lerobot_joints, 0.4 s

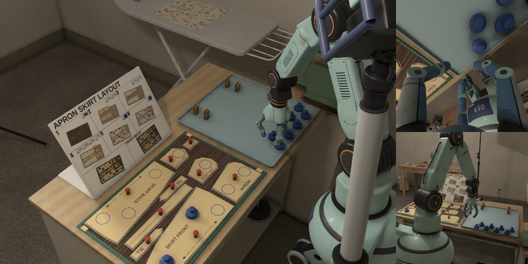R joints 24 17 130 9 26 133, 312 -145 99, -1 2 -100, -96 -26 0, 50, tips 0 -33 146, 29 17 147, -29 16 147. Torso joints 260. Base. Camera -141 919 1126, 45 -60 -67, -80 -60 0
{"j1.pos": 23.9, "j2.pos": 17.1, "j3.pos": 129.7, "j4.pos": 9.4, "j5.pos": 26.3, "j6.pos": 132.6, "grip.pos": 35, "thumb_x.pos": 0.0, "thumb_y.pos": -33.1, "thumb_z.pos": 146.2, "index_x.pos": 28.6, "index_y.pos": 16.5, "index_z.pos": 146.6, "middle_x.pos": -29.0, "middle_y.pos": 16.4, "middle_z.pos": 146.7, "t1.pos": 259.6, "forward.pos": 0.0, "left.pos": 0.0, "turn_left.pos": 0.0}

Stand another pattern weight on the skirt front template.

{"j1.pos": 31.1, "j2.pos": 22.0, "j3.pos": 127.0, "j4.pos": 10.5, "j5.pos": 24.4, "j6.pos": 129.3, "grip.pos": 36, "thumb_x.pos": 0.0, "thumb_y.pos": -33.2, "thumb_z.pos": 146.2, "index_x.pos": 29.1, "index_y.pos": 17.0, "index_z.pos": 146.4, "middle_x.pos": -29.5, "middle_y.pos": 16.7, "middle_z.pos": 146.5, "t1.pos": 259.6, "forward.pos": 0.0, "left.pos": 0.2, "turn_left.pos": 0.0}
